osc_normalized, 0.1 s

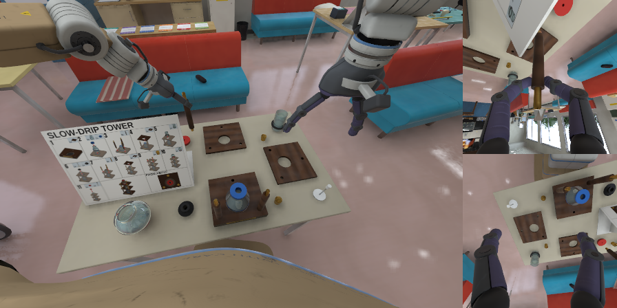R 369 -178 370, 0 0 -100, 0 100 0, 126, tips 0 -74 146, 0 74 147. L 568 205 275, 44 -34 -83, 62 78 1, 15, tips 0 13 145, 0 -19 146. Base. Head 4 54. Camera 96 6 633, 58 4 -81, 7 -100 0

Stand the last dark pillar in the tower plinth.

[0.000, 0.000, 0.000, 0.000, 0.000, 0.000, -1.00, 0.000, 0.000, 0.000, 0.000, 0.000, 0.000, -0.114, -0.136, -0.026, -0.001, -0.003, -0.066, 1.00, 0.000, 0.000, 0.000, 0.000, 0.000, 0.000, 0.000, 0.000, 0.000, 0.000, 0.000]
